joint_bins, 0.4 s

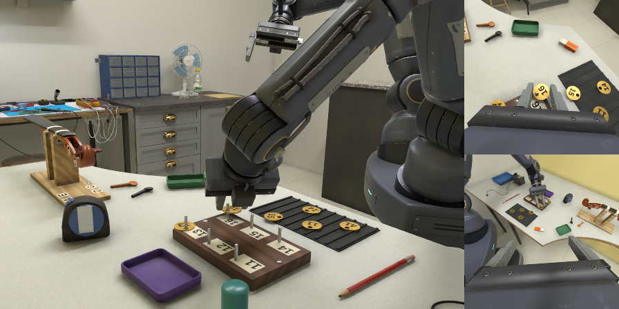R joints -9 14 3 96 32 65 82, 438 -34 283, 4 77 -63, 99 5 13, 110. L joints 43 30 4 95 28 59 55, 449 355 42, 27 -64 -72, -92 -38 0, 34. Torso joints 438. Camera 313 990 300, 21 -95 -25, -98 -22 2

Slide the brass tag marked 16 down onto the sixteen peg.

128 128 128 128 128 128 128 255 129 131 128 128 129 126 126 51 128
